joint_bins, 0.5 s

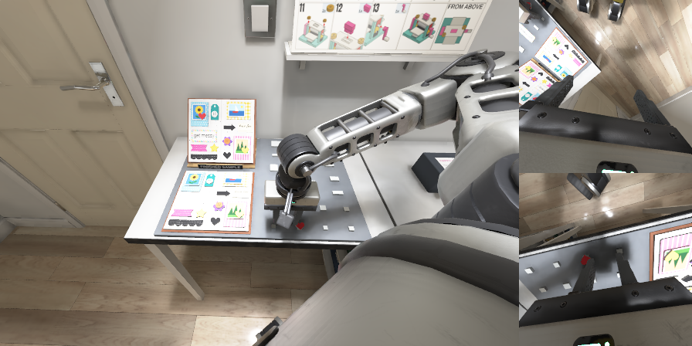R joints 89 70 -117 136 -111 71 -74, 283 -250 853, 0 0 -100, 60 80 0, 37. L joints 144 26 -112 89 -43 97 -124, 388 110 1228, 0 0 -100, 0 100 0, 110. Torso joints 417. Base. Head -35 46. Camera 106 -46 1291, 57 -40 -72, -57 -82 0

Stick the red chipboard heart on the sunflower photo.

123 154 122 133 116 123 110 86 128 128 128 128 128 128 128 255 128 128 128 128 128 128
